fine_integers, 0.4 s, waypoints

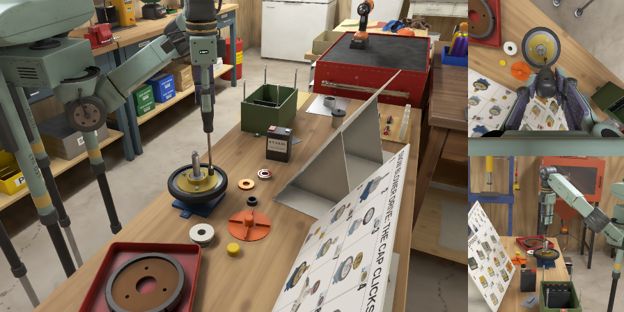R 631 -106 274, -1 1 -100, -35 94 1, 31. Base. Camera 856 -794 570, -20 83 -53, 98 22 -2
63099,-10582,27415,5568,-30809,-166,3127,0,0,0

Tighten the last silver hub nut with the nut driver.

62861,-10431,29415,10460,-29531,-46,2195,11,38,1
